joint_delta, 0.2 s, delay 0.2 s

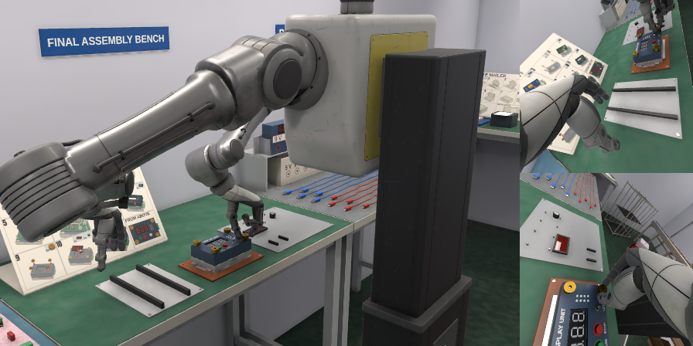R joints 73 18 -100 111 91 -96 -133, 386 -40 875, 0 0 -100, -46 -89 0, 7, tips 16 34 135, 17 67 136, 7 47 80, -11 44 71. L joints 8 73 -40 128 55 -40 2, 461 314 914, 0 0 -100, -64 77 0, 84, tips 11 -1 133, 26 -101 135, 7 -101 135, -11 -43 71. Torso joints 845. Base. Camera -497 898 1418, 64 -72 -28, -75 -66 0

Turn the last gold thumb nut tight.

R446571585460593601739493t501514495i502486495m500500497r500500497 L499499499499499501499501t500500500i500500500m500500500r500500500 T501 B500500500
